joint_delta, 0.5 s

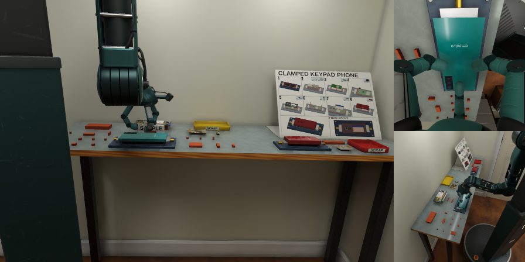R joints -62 -11 117 -27 -76 -138, 256 227 51, 0 0 -100, -94 -34 0, 44, tips 0 -30 137, 26 15 136, -26 15 137. Torso joints 710. Base. Camera -163 -530 296, 64 72 -28, 75 -66 3

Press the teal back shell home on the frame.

R500495442491555529501t500500500i500500500m499500500 B500500500
